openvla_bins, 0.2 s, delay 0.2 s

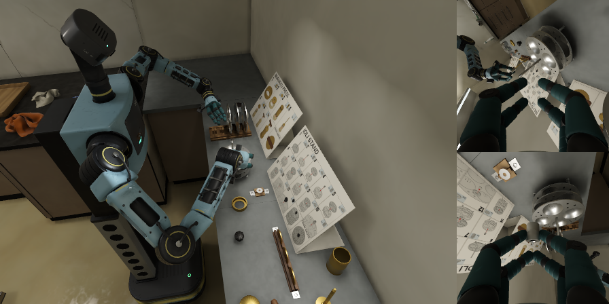R 58 27 1030, 26 2 96, -95 -19 26, 13, tips 19 -14 130, 19 15 131, -19 6 128, -19 -6 128. L -42 -157 1247, 39 85 -36, 46 16 87, 15, tips 18 15 131, 19 -16 131, -19 -15 131, -19 16 131. Base. Camera 945, -5 -72 -69

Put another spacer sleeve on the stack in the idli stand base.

118 96 146 127 113 113 0 128 128 128 128 128 128 128 128 128 128 128 128 132 116 130 149 145 136 34 128 128 128 128 128 128 128 128 128 128 128 128 128 128 128
